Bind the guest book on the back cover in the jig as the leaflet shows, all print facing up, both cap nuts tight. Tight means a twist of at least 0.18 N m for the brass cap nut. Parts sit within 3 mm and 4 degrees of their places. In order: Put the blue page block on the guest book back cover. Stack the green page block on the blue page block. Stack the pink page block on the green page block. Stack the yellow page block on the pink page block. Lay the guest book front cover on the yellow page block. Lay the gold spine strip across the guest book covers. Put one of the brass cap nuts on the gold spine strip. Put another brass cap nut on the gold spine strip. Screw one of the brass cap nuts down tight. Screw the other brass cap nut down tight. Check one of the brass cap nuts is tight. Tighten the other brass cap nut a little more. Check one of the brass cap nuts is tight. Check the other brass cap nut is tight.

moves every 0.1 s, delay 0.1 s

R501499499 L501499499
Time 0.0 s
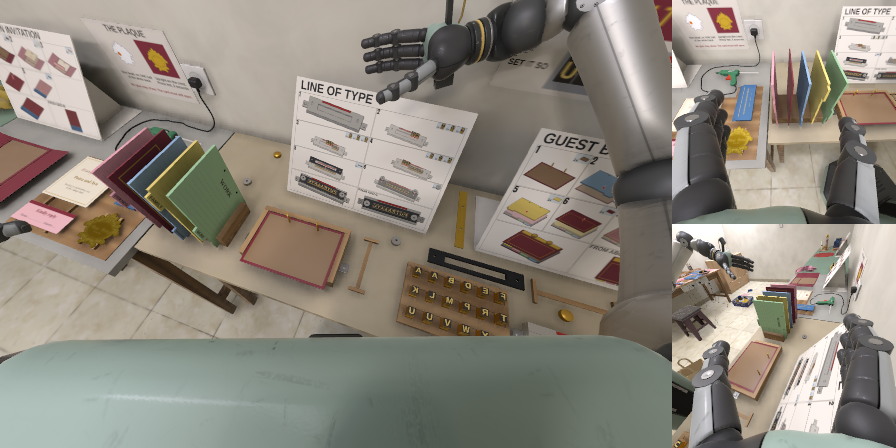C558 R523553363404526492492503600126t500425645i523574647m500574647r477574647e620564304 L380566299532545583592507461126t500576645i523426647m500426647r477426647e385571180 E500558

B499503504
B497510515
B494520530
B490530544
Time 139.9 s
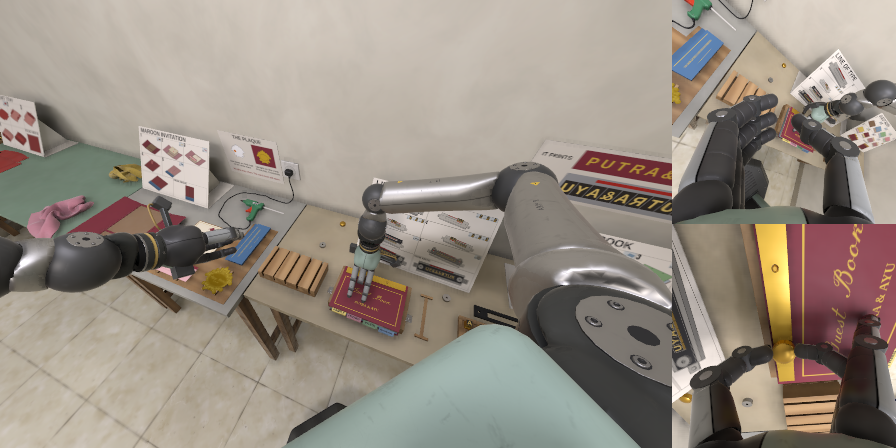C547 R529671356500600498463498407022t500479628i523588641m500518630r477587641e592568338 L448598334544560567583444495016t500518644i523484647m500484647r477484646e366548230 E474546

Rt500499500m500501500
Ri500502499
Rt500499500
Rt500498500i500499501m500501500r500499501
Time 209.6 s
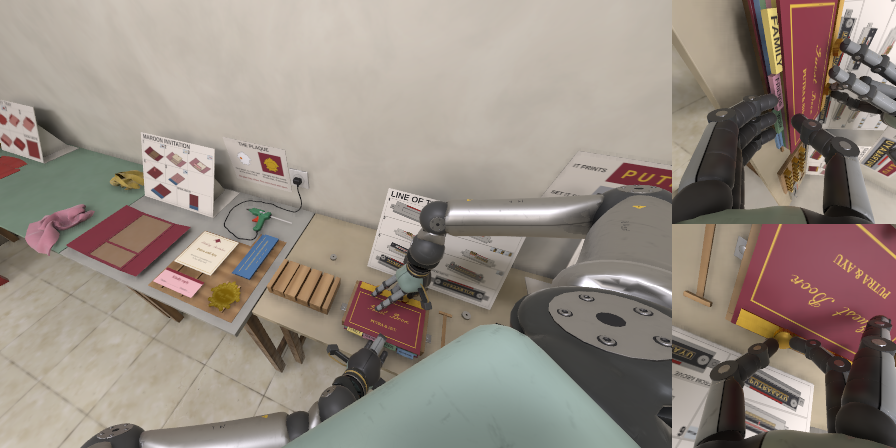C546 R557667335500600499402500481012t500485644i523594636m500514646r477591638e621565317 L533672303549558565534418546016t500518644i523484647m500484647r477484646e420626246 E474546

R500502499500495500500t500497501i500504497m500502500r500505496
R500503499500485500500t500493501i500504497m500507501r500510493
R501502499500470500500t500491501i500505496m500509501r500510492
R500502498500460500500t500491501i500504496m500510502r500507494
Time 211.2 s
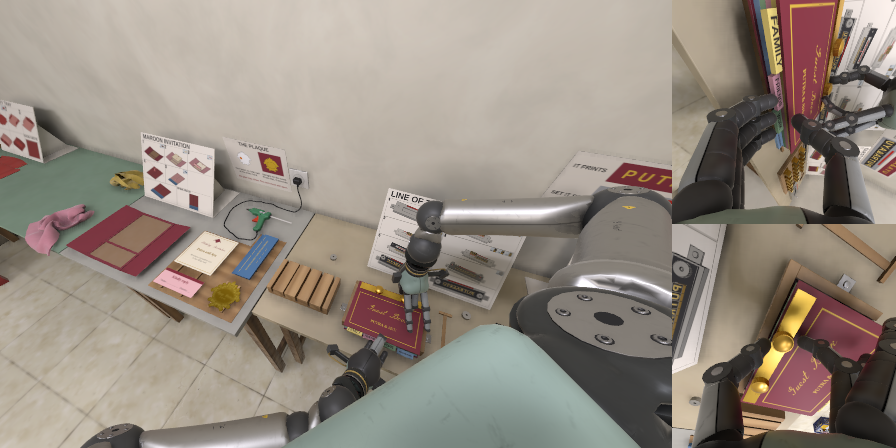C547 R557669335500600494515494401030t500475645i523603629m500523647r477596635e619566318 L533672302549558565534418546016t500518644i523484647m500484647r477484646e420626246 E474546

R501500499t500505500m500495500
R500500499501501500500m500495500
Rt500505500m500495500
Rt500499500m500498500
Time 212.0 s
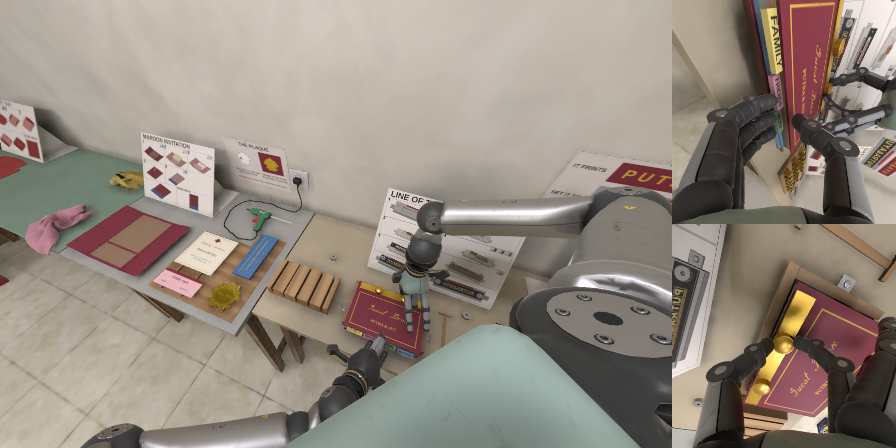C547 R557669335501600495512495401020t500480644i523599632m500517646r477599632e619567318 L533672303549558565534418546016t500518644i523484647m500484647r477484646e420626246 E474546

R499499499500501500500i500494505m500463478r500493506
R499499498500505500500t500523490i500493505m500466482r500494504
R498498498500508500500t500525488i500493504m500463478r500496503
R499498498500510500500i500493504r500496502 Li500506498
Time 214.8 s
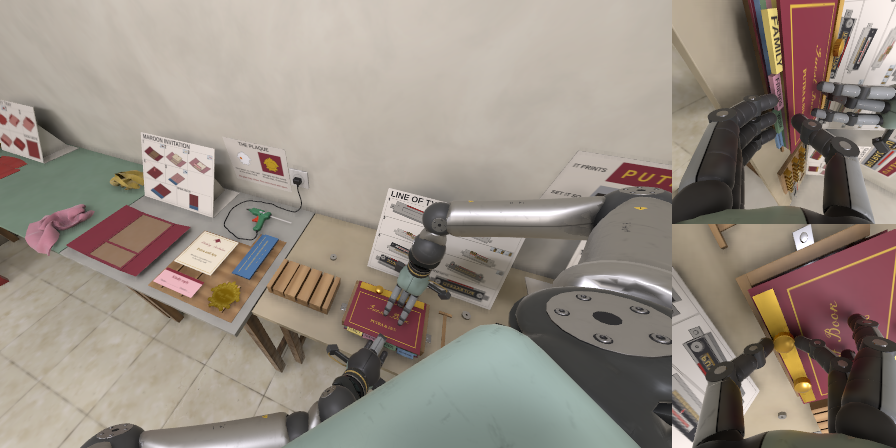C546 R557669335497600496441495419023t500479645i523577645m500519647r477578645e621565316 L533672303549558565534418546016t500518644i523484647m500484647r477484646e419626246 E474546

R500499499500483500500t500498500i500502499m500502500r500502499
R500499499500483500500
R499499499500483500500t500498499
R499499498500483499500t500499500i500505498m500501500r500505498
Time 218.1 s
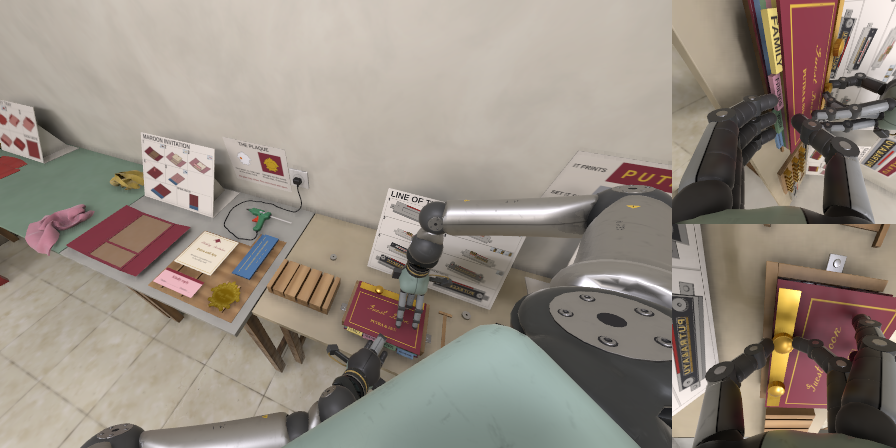C546 R557669335499600495478494403019t500480644i523580644m500516646r477587641e620565317 L533672303549558565534418546016t500518644i523484647m500484647r477484646e420626246 E474546

R500499499500515500500r500498501
R500499499500515500500r500498501
R499499499500515500500
R499499499501514500500
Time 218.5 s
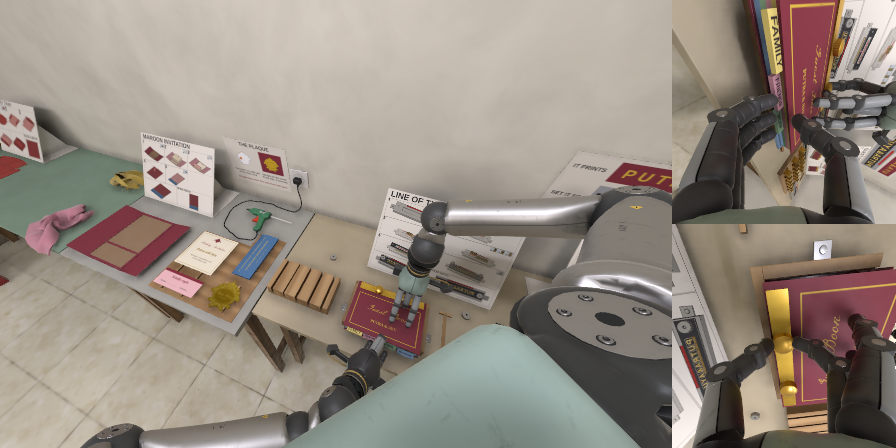C547 R557669335498600495459494409019t500480644i523577645m500516646r477583643e621565317 L533672302549558565534418546016t500518644i523484647m500484647r477484646e420626246 E474546

R499499499501512500500
R499499499500511500500r500498501
R499499499500510500500
R500499499500508500500
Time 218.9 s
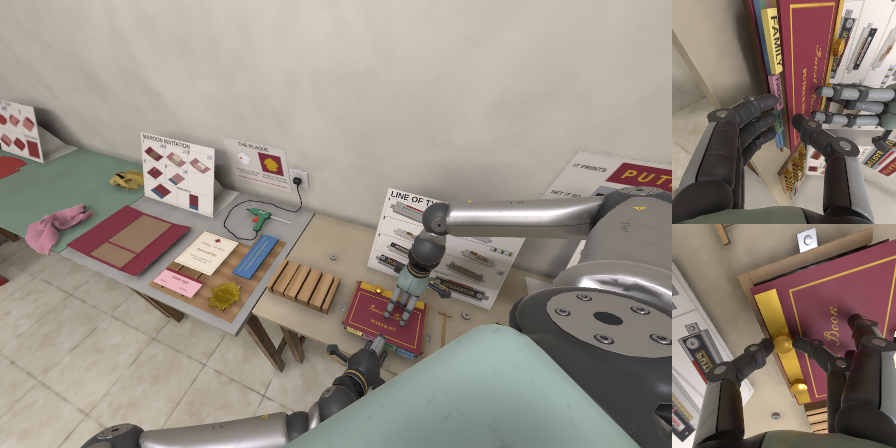C546 R557669335497600495443494418019t500480644i523577645m500516646r477582644e621565316 L533672303549558565534418546016t500518644i523484647m500484647r477484646e419626246 E474546

R500499499500506500500
hold
hold
Rt500520492m500471486
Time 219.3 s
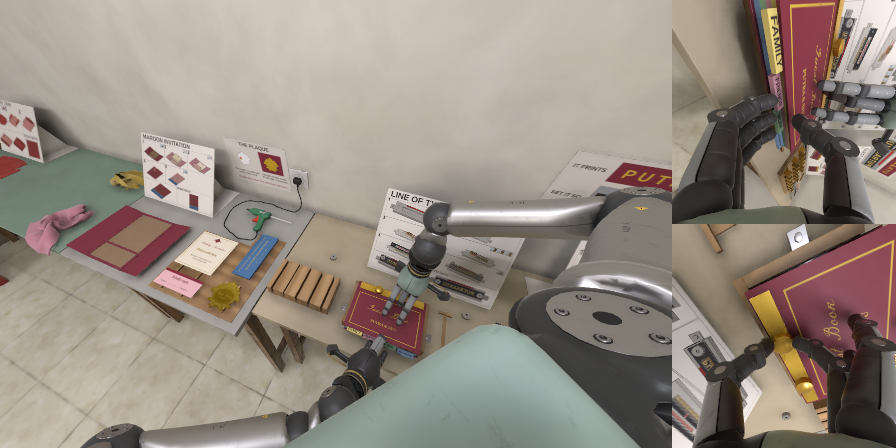C546 R557669335496600496436494423019t500480644i523577645m500516646r477581644e622565316 L533672303549558565534418546016t500518644i523484647m500484647r477484646e419626246 E474546

R499499499500499500500t500507498m500489497
R499499499500497500500t500499500m500500501
R499499499500495500500m500501500
R500499499500490500500
R500499499500486500500t500499500m500500499
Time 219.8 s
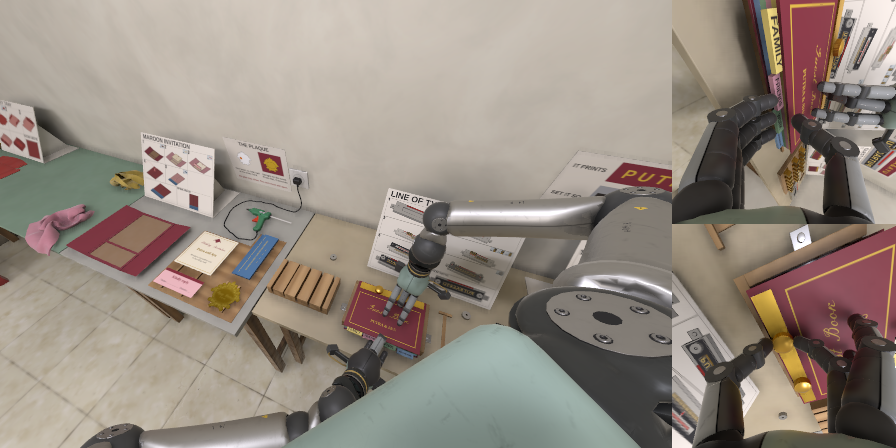C546 R557669335496600495440494421023t500478644i523577645m500518647r477581644e621565316 L533672303549558565534418546016t500518644i523484647m500484647r477484646e419626246 E474546

R499499499501484500500t500498500m500501499
R499499499501484500500m500501499 Li500506497
R500499498500484500500
R500499498500484500500t500500499
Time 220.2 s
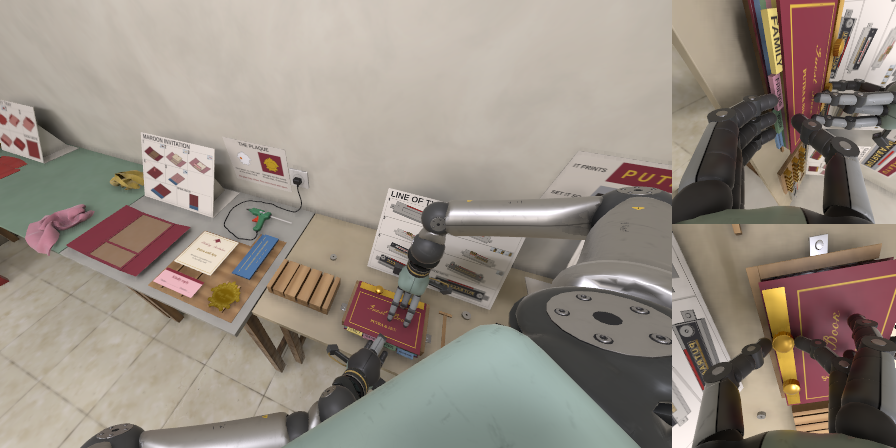C547 R557669335497600495460494409025t500477644i523577645m500520646r477581644e621565316 L533672302549558565534418546016t500518644i523484647m500484647r477484646e420626246 E474546

R500499499500484499500t500501500i500509495m500502500r500508495 Li500506498
R500499499500484499500t500500501i500517491r500513492
R499499499500483500500t500500501i500517491m500502501r500513492
R499499499500484500500i500514491r500512491
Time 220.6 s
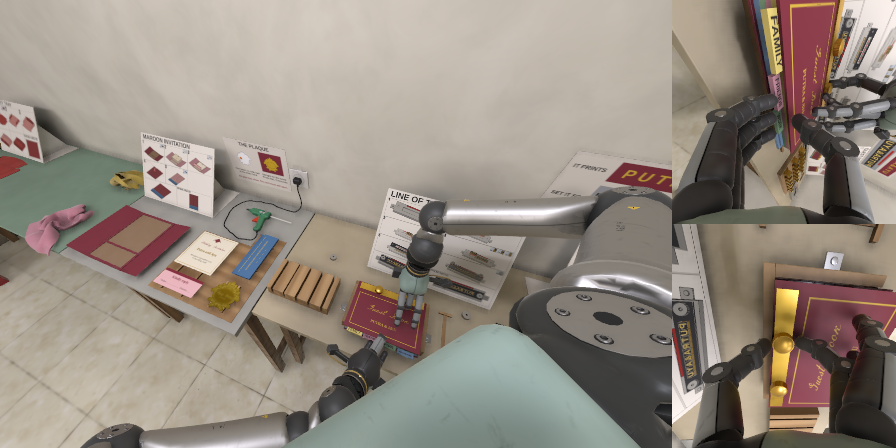C547 R557669335499600494483494402027t500477644i523585641m500521646r477586641e620566317 L533672302549558565534418546016t500518644i523484646m500484647r477484646e419626246 E474546

R500499499500491500500t500499500i500509493r500510493
Ri500506495r500508494
Ri500504496r500505496
Ri500503497r500502498
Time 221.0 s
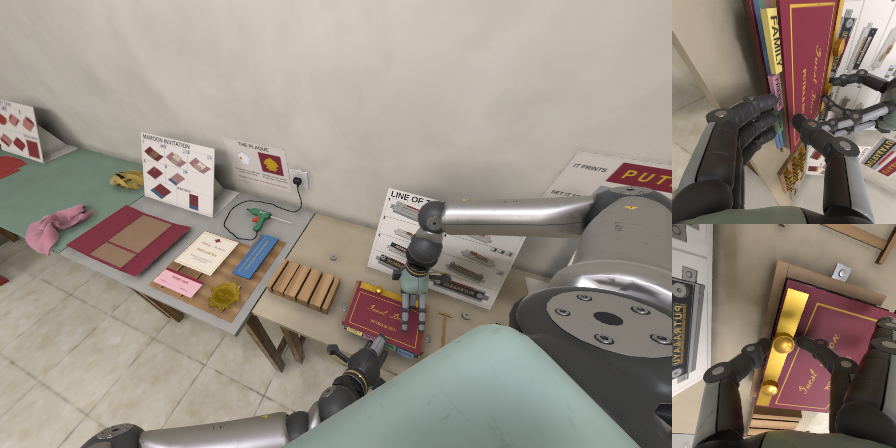C547 R557669335500600494498494400029t500476645i523600632m500522647r477600631e620566318 L533672302549558565534418546016t500518644i523484646m500484647r477484646e420626246 E474546

Rt500502500m500498500
R499499498501499500500t500505500m500495500r500502498
Rm500495500 Li500507499
Rt500505500m500494500
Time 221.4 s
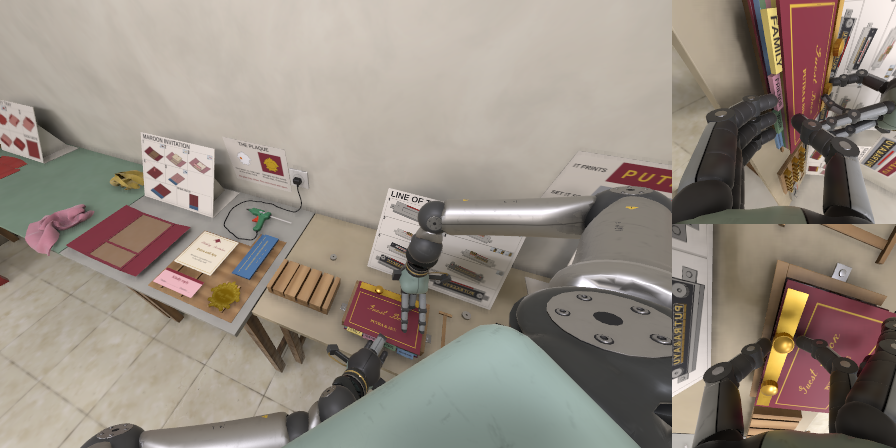C547 R557669335500600495498495400026t500477645i523602629m500521647r477599632e620566317 L533672302549558565534418546016t500518644i523484646m500484647r477484646e419626246 E474546

Rt500501499m500498499
Rt500511496i500497502m500484493r500501499
R499499499500501500500t500521491i500494505m500470485r500498501 Li500506498
Rt500527487i500494505m500463478r500495504
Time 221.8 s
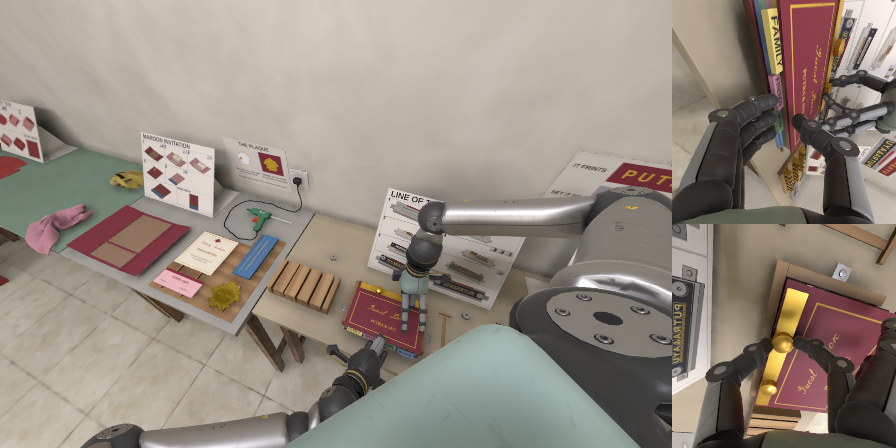C547 R557669335500600495498495400020t500479645i523601630m500517646r477599632e620566317 L533672302549558565534418547016t500518644i523484647m500484647r477484646e419626246 E474546

Ri500494505r500494504
Rt500526487i500494505m500463478r500496503
R500499499501502500500t500526488i500493505r500497502
R500498499501505500500i500493504
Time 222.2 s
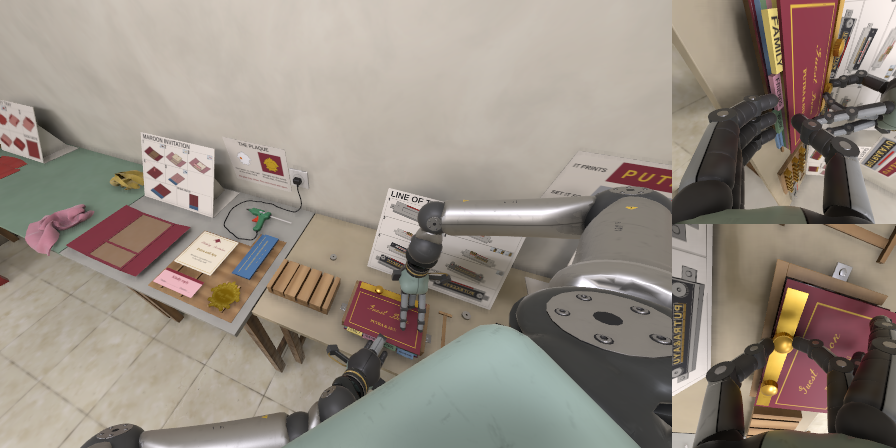C547 R557669335500600495497495400018t500480644i523594636m500516646r477589640e620566317 L533672302549558565534418547016t500518644i523484647m500484647r477484646e419626246 E474546

R499498499500508500500i500493504
R499499499500511500500i500493504
R500498499500514500500i500493504r500502499
R500498499500515500500i500493504 Li500505497
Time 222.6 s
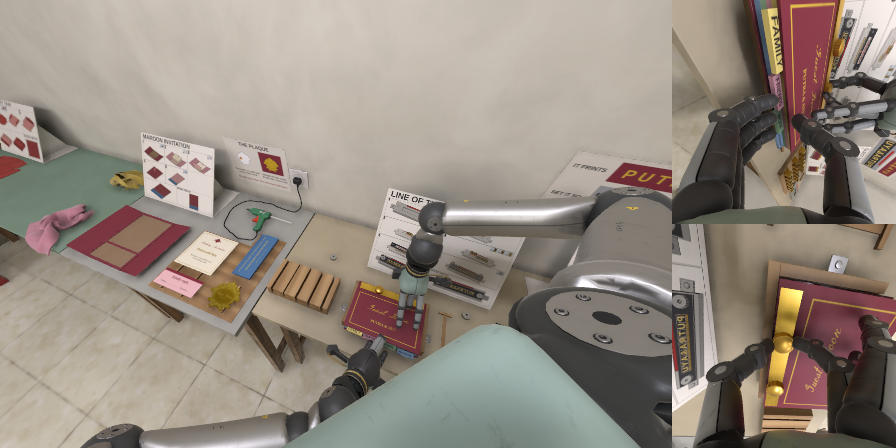C547 R557669335499600495481495402019t500480644i523584642m500516646r477587642e620566317 L533672302549558565534418547016t500518644i523484647m500484647r477484646e419626246 E474546

R499499499500516500500i500493503
R499498499501516500500
R500498499501516500500e501495500
R500498499500516500500 Li500506498
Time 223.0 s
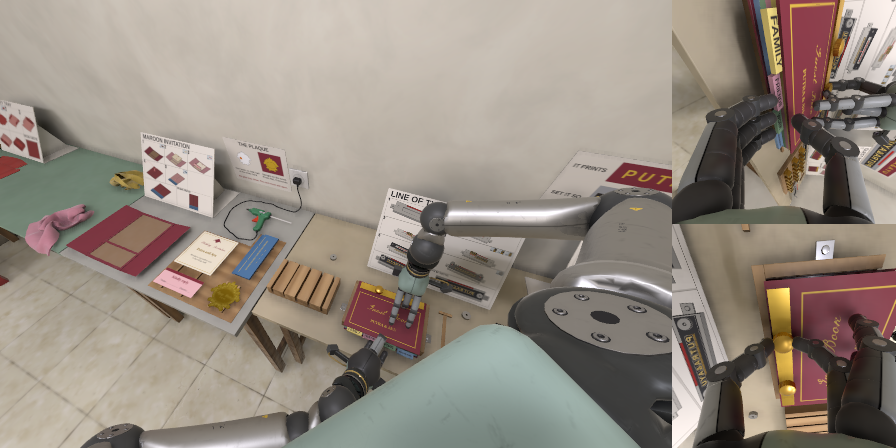C547 R557669335498600496461495408019t500480644i523578645m500516646r477588640e621566316 L533672302549558565534418546016t500518644i523484646m500484647r477484646e419626246 E474546

R499498499500515500500
R499499499500513500500
R500498499500511500500
R500498499500509500500
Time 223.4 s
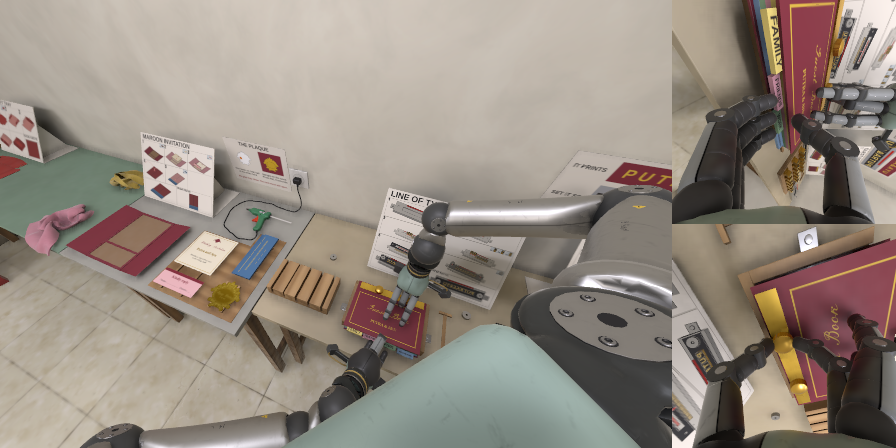C547 R557669335497600496443495418019t500480644i523577645m500516646r477589640e621565316 L533672302549558565534418546016t500518644i523484646m500484647r477484646e419626246 E474546

R499499499501507500500
R499498499501505500500 Li500506499
R499498499500502500500
Li500507499
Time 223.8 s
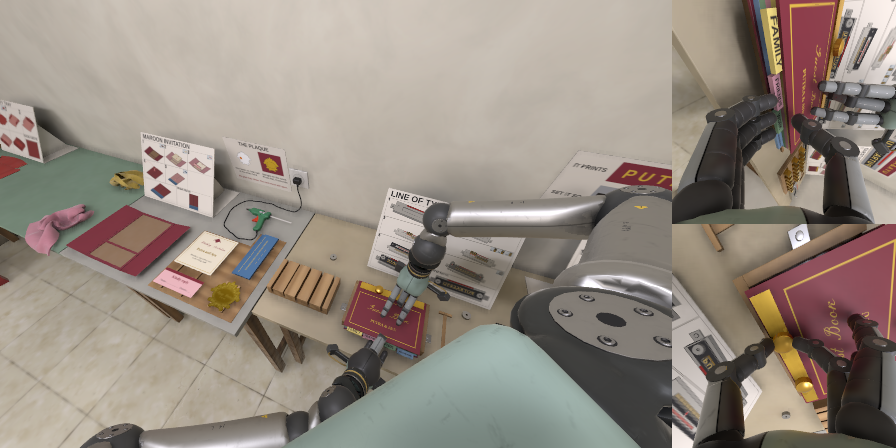C547 R557669335497600496436495423019t500480644i523577645m500516646r477589640e621565316 L533671302549558565534418546016t500518644i523484647m500484647r477484646e419626246 E474546

hold
Rt500520492m500471486
Rt500507498m500489497
R500498499500499500500t500499500m500500501
R500499499500497500500m500501500 Li500506498
R499499499500495500500
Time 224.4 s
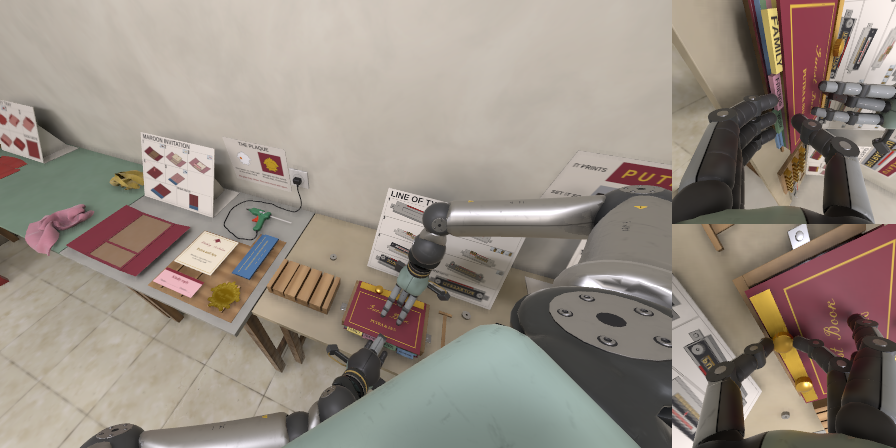C546 R557669335497600496437495422021t500479645i523577645m500518647r477589640e621565316 L533672302549558565534418547016t500518644i523484647m500484647r477484646e419626246 E474546

R499499498500490500500t500500499m500500499
R500499498500485500500t500498499i500502499m500502499r500501499
R500499499500483500500
R500499499500482500500t500498500
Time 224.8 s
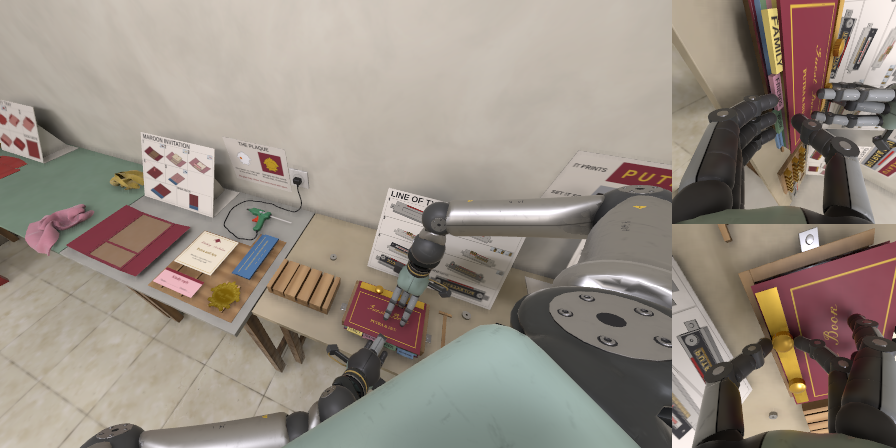C547 R557669335497600496449495414024t500477644i523577645m500519646r477588640e621565316 L533672302549558565534418547016t500518644i523484647m500484647r477484646e419626246 E474546

R500499499501482500500i500504498m500502500r500502498
R500499499501482500500t500500501i500511494r500508495 Li500505497
R500499498500483499500t500500501i500518490r500510493
R499499499500483499500i500516490m500501501r500510492
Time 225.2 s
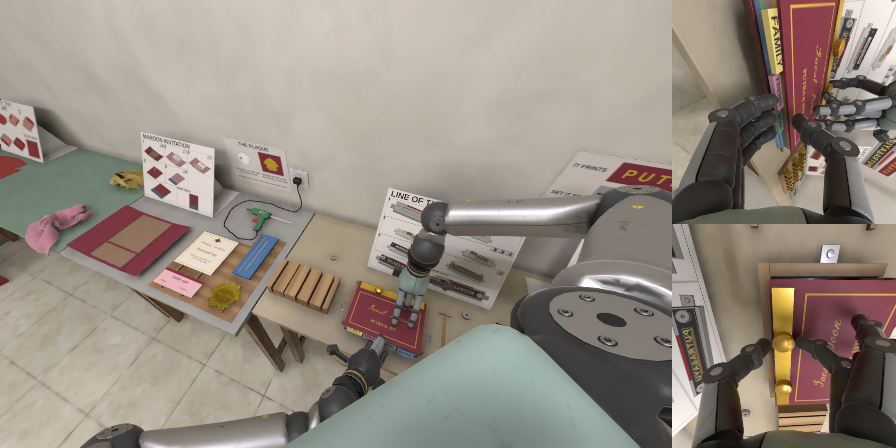C546 R557669335498600495478495403028t500476644i523585641m500522646r477593637e620565317 L533672302549558565534418547016t500518644i523484647m500484647r477484646e419626246 E474546

R499499499500483500500i500511492r500507494
R500499499500484500500i500507494 Li500506498
R500499498500490500500i500505496
Ri500504497
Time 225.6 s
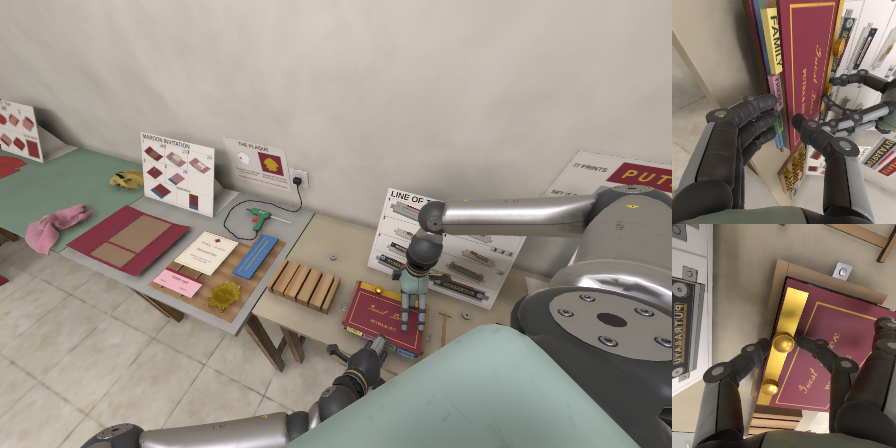C547 R557669335500600495500495400029t500476645i523599632m500522647r477601630e620566318 L533672302549558565534418546016t500518644i523484646m500484647r477484646e420626246 E474546

Rr500501499
hold
Rt500502500m500497500
Rt500505500m500494500 Li500506498
R500500500500501499500 Li500507499
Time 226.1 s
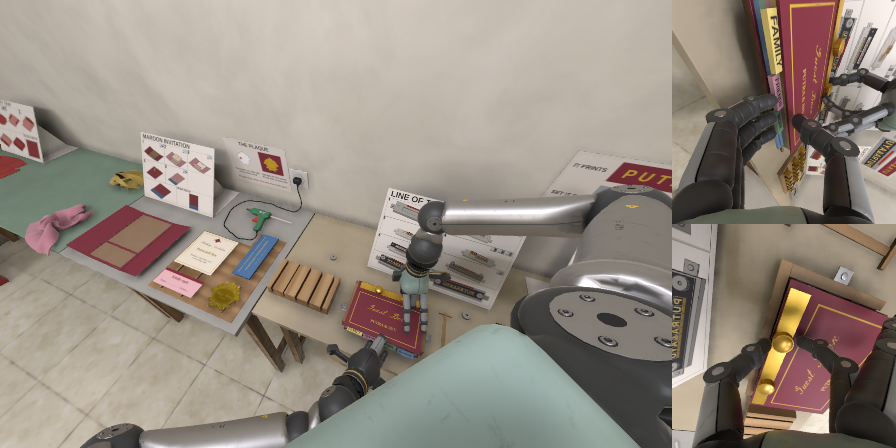C547 R557669335500600495503495400028t500476645i523603629m500522647r477602629e620566318 L533672302549558565534418546016t500518644i523484646m500484647r477484646e419626246 E474546

Rt500501500m500494500
Rt500505498i500499501m500491496r500499501
Rt500515494i500496503m500476489r500496504
Rt500524488i500494505m500464479r500494505
